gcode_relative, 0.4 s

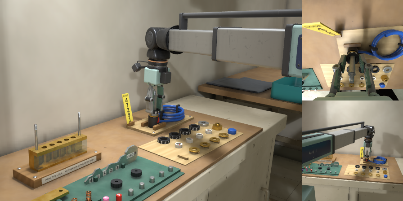R 829 -328 77, 2 2 -100, -3 -100 -2, 37. Base. Camera 159 579 412, 58 -77 -27, -79 -61 4

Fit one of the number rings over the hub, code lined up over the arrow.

G91 G1 X0.1 Y-0.1 Z-3.7 A-0.6 B0.3 C0.0 S27.0
